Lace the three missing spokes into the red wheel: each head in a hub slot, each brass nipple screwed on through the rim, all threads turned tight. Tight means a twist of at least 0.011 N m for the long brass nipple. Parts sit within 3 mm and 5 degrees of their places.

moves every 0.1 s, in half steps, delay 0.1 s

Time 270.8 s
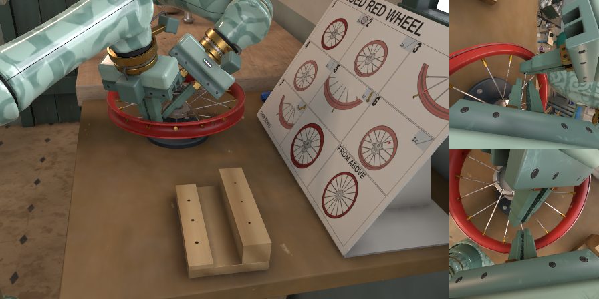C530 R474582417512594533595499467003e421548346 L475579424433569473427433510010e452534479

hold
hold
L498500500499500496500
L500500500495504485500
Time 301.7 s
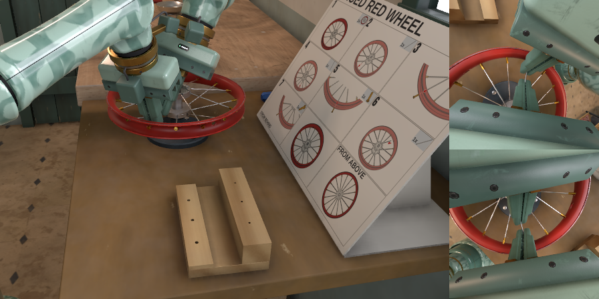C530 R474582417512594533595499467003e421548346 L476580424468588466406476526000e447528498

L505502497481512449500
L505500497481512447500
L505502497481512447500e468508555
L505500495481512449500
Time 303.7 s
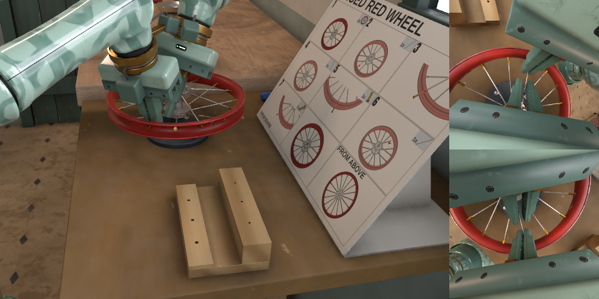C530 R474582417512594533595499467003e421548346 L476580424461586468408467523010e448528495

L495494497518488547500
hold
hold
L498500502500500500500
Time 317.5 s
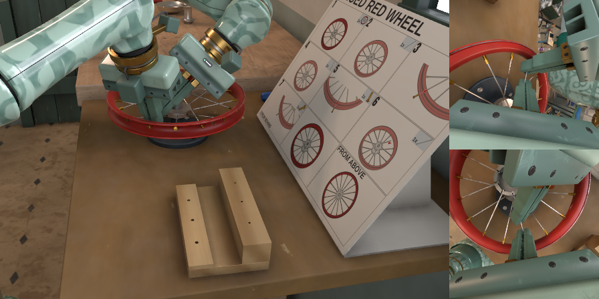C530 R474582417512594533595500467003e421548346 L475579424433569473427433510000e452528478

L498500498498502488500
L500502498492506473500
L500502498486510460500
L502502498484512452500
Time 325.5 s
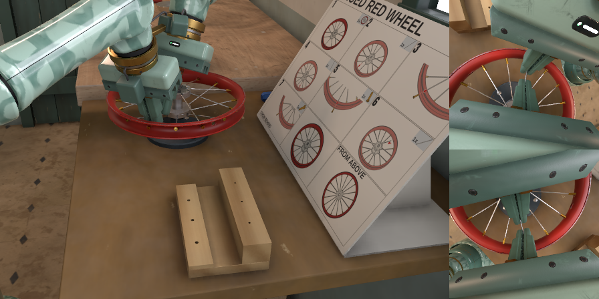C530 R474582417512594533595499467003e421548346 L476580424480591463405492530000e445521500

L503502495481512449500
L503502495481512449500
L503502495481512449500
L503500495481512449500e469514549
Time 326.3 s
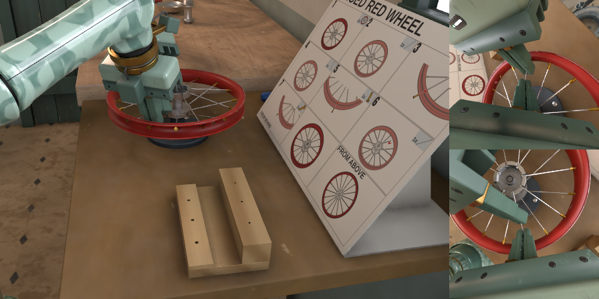C530 R474582417512594533595499467003e421548346 L478579423536571439433565537000e433526522

hold
hold
L500502500504498507500
L498504502515492536500
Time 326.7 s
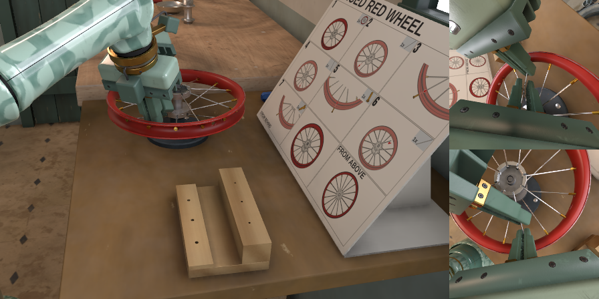C530 R474582417512594533595499467003e421548346 L478579423538568437437569536010e431529524

L499506504526484566500
L495504503535478591500
L489502504539476604500
L486496501538476609500
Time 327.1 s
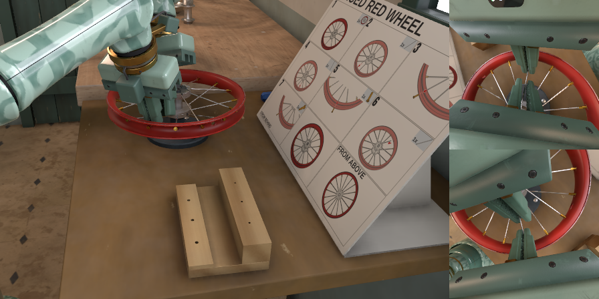C530 R474582417512594533595499467003e421548346 L477581424502590455408519535010e439522513

L486494501538476607500
L488494500534478597500
L491494498528482580490
L495494497518488547500
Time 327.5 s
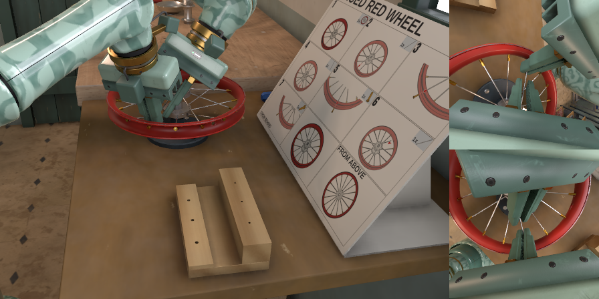C530 R474582417512594533595499467003e421548346 L475580424442576472419444515009e450523486

hold
hold
L498500498499502496500
L500500498495504487500
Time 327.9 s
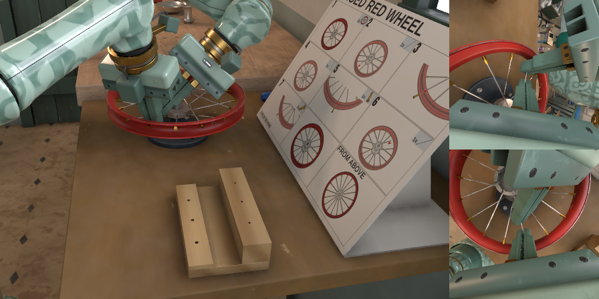C530 R474582417512594533595499467003e421548346 L475579424433569473427433510000e452527477

L500502498492506473500
L502502498488510460500
L502502498484512452500
L504502497481512449500e478478572
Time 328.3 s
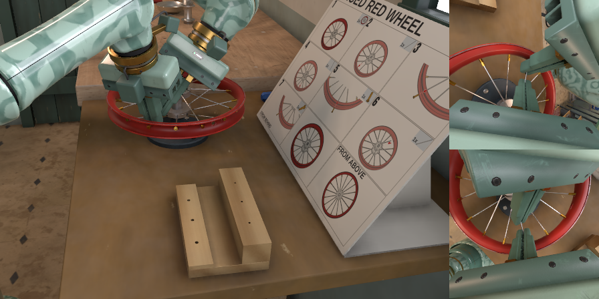C530 R474582417512594533595499467003e421548346 L475580424449581471414452518000e450523485

L504502497481512449500
L504502497483512448500
L504502497483512448500
L504502497481512449500
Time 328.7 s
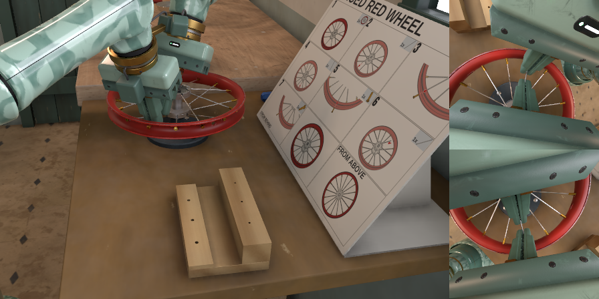C530 R474582417512594533595499467003e421548346 L476580424480591463405491530000e445519500

L504500497481512449500
L503500495481512449500
L503500495481512449500
L503500495481512449500e471514547
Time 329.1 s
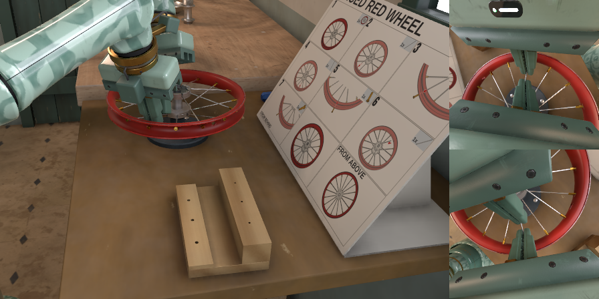C530 R474582417512594533595499467003e421548346 L477580423512586451413533537000e439521513

L503500495482512451500
L503498495483510456500
L501500496487508468510
L501500496494504483500
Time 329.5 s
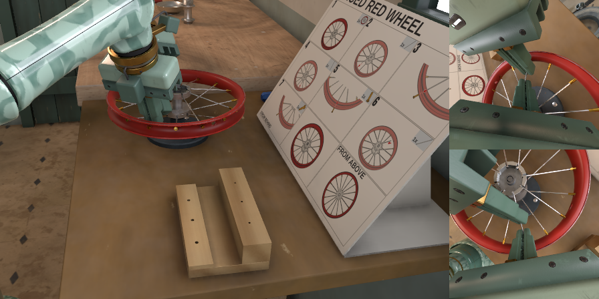C530 R474582417512594533595499467003e421548346 L478579423535571439433565537005e433525522

L500500498499500494500
L500500500
hold
hold
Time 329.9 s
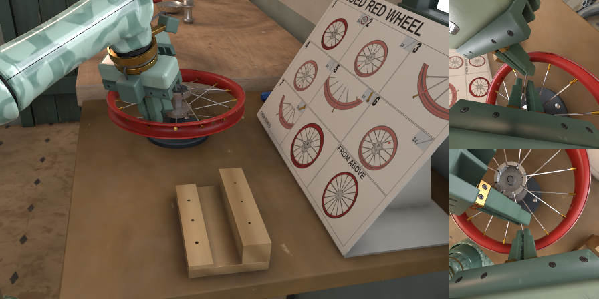C530 R474582417512594533595499467003e421548346 L478579423538568437437569536010e432527523

hold
R498498498500500500500
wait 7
R498498500500500500510 L498502502509494523500
R498498500500500500508 L498504502518488549500
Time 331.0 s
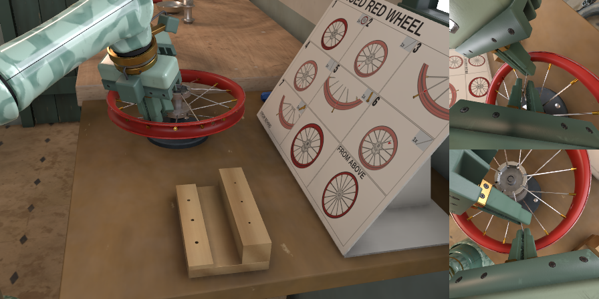C530 R474582417512594533595500467003e421548346 L478580423537569438435567536010e432527523

R500492498 L496502503526484568500
R501486496 L493500504527484574500
R499472494 L490496500519490555500
R496456491500500500512 L491496498510494531504
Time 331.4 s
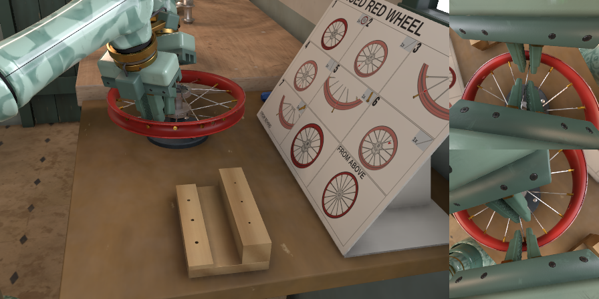C530 R474580417512594533595500467011e421547346 L477580423504589454409522535010e439521512

R490440480 L496492501508494521500
R483432465500500500523 L498484502508494521500
R480430451 L498468500507496517500
R479432447500500500505 L498452498504498509512
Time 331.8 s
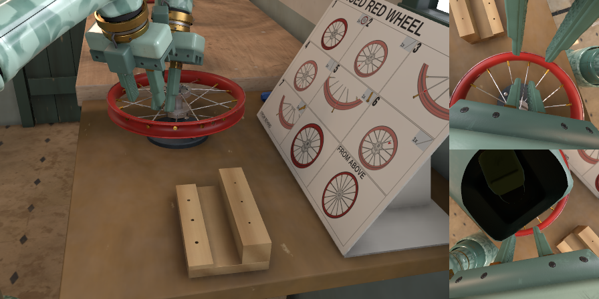C530 R471567411512594533595499467036e421541342 L476578424490591459406504533014e442519506

R483446458 L498432500
R489464474 L500418502500500502510
R494484489 L500412502
R497494496 L500416500500500500504e488456490
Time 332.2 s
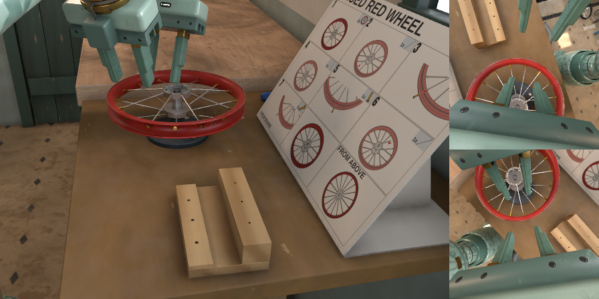C530 R469557403512594533594499467041e420534334 L476562424487591460405500532036e441513504

L498436498
L498458500
R500500500 L500480500
hold
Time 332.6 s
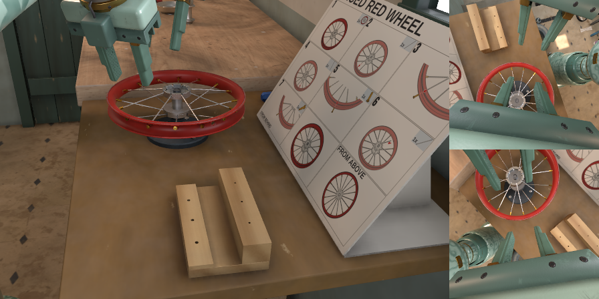C530 R469557403512594533595499467041e420534333 L476550424487591460405501532040e439506503

hold
hold
hold
hold
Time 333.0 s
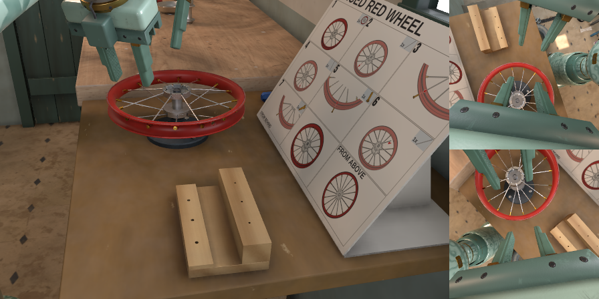C530 R469557403512594533595499467041e420534333 L476550424487591460405501532040e439506502

hold
hold
hold
hold
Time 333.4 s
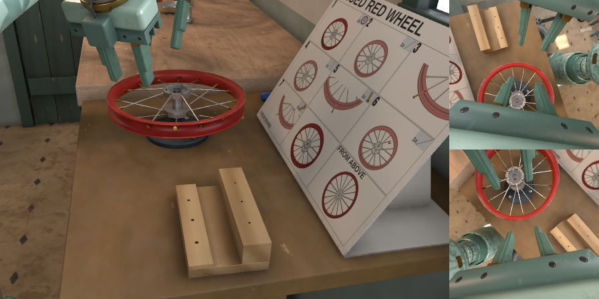C530 R469557403512594533595499467041e420534333 L476550424487591460405501532040e439506502

hold
hold
L498498500
done
